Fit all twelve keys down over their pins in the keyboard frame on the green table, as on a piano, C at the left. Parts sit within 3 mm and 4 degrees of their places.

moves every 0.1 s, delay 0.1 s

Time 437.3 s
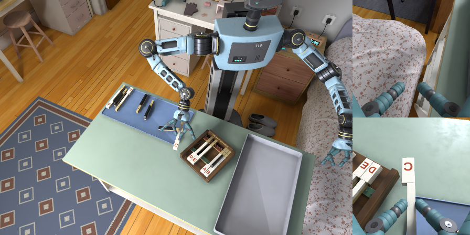C556 R503786413480572433404499527112t519412618i519588618m481512633r481488632e465722504 L697781369492569428401500511112t519588619i519412619m481483632r481517631e703745485

hold
hold
R501498497501499500500
R502497493502496499500
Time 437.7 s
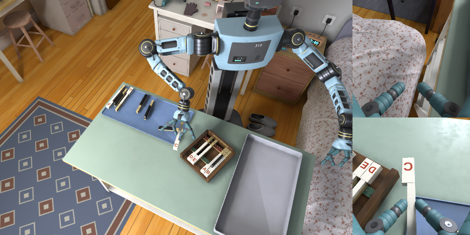C556 R503786413481572433404499527112t519412618i519588618m481512633r481488632e465722504 L697781369492569428401500511112t519588619i519412619m481483632r481517631e703745485

R504494483504492499500e498488483
R506491474507487499500e498484476
R508487465509483499500e500481466
R511486460510481498500
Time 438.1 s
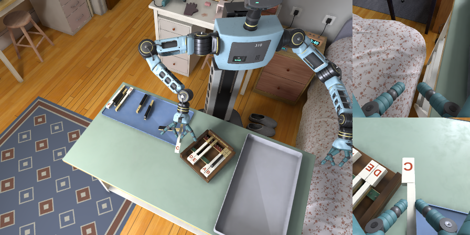C556 R504784407487576436402499518112t519412618i519588618m481512633r481488632e464719499 L697781369492569428401500511112t519588619i519412619m481483632r481517631e703745485

R517487463507488498500
R521490470505497499500e509485454 Le499501499
R522496485501509500500e510490459
R521502497498516501500e510499465 Le499501500
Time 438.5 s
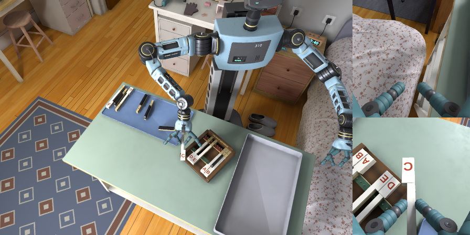C556 R510781396495581442400499506112t519412618i519588618m481512633r481488632e466713486 L697781369492569428401500511112t519588619i519412619m481483632r481517631e703745485

R517504504497516501500e509507477
R512503506497513501500e506516485 Le501497499
R509502505498509501500e505524493
R506502505498509501500e504534499
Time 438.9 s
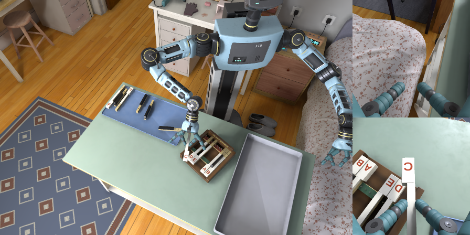C556 R515782396485580441403498522112t519412618i519588618m481512633r481488632e469714477 L697781369492569428401500511112t519588619i519412619m481483632r481517631e703745486

R505503504498508501500e505537501
R504503505498509500500e506540504
R507504506497512501500e513552503
R510505508496517501500e523568504
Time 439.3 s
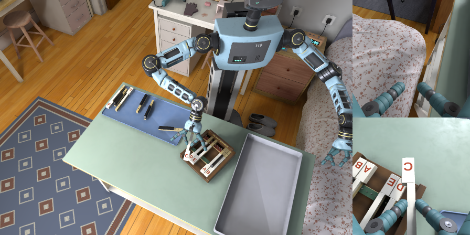C556 R517783397479578442405498531112t519412618i519588618m481512633r481488632e470725477 L697781369492569428401500511112t519588619i519412619m481483632r481517631e704744486

R513507510495522502500e536579502
R514508512495525502500e545578503
R514508512495525502500e549569502
R514507511495523502500e550557502
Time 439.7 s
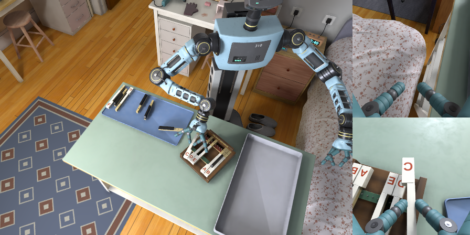C556 R521785400465575445415498552112t519412618i519588618m481512633r481488632e479747478 L697781369492569429401500511112t519588619i519412619m481483632r481517631e704744486

R513507509496519502500e546545502
R512508508497515502500e540534503
R509510506498510501500e530524504
R505510504499506501500e520516505
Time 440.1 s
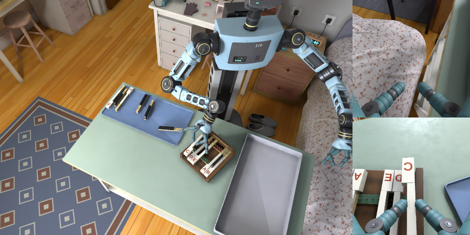C556 R525787403452573451428499569112t519412618i519588618m481512633r481488632e493763480 L697781369492569428401500511112t519588619i519412619m481483632r481517631e704744486

R502508502e511509504
hold
R500501501499500500500
hold
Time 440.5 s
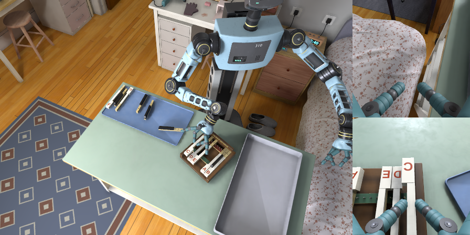C556 R525790403450572452430499572112t519412618i519588618m481512633r481488632e499767481 L697781369492569428401500511112t519588619i519412619m481483632r481517631e704744486

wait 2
R499500500
R499500501
R500500501499500501500e504503501
R500500502498501503500e507505503
R501501502497501503500
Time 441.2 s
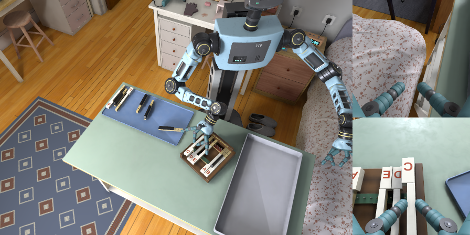C556 R525790403450572451430500572112t519412618i519588618m481512633r481488632e499767481 L697781369492569428401500511112t519588619i519412619m481483632r481517631e704744486

R500501502497500503500e508506506
R500503502498500503500
R500504501498500502500e509507507
R500505501e509507507
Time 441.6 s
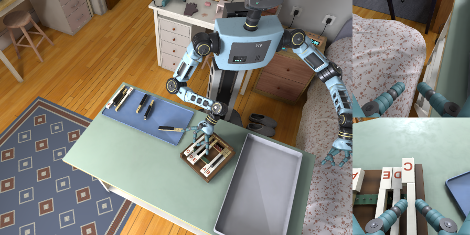C556 R526790404447568450430500572112t519412618i519588618m481512633r481488632e501769483 L697781369492569428401500511112t519588619i519412619m481483632r481517631e704744486

R500505501e510507508
R499506501500500500500e509506508
R499508501e509506507
R499508501501500499500e509506507
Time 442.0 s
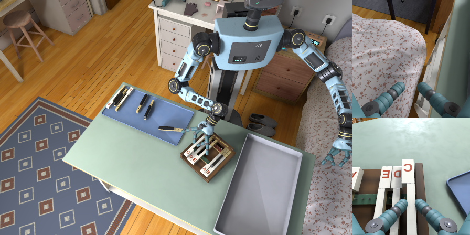C556 R526792404447568449431500572112t519412618i519588618m481512633r481488632e504771486 L697781369492569428401500511112t519588619i519412619m481483632r481517631e704744485

R499507501502500498500e508506506
R499505501
hold
hold
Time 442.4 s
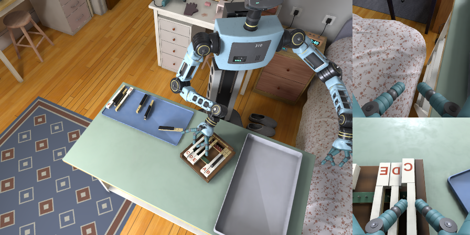C556 R526795404448569450431499572112t519412618i519588618m481512633r481488632e506773488 L697781369492569428401499511112t519588619i519412619m481483632r481517631e704744485

hold
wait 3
R498500500
hold
hold
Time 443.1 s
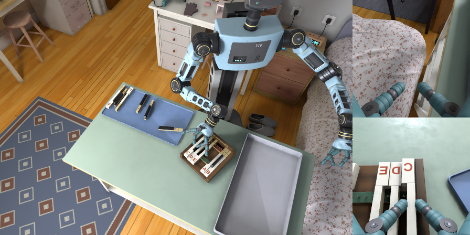C556 R526795404448570451431499572112t519412618i519588618m481512633r481488632e506773488 L697781369492569428401499511112t519588619i519412619m481483632r481517631e704744486

Rm500499499r500501499
Rm500506500r500494500
Rm500508500r500492500
Rm500508500r500492500
Rm500502499r500498499
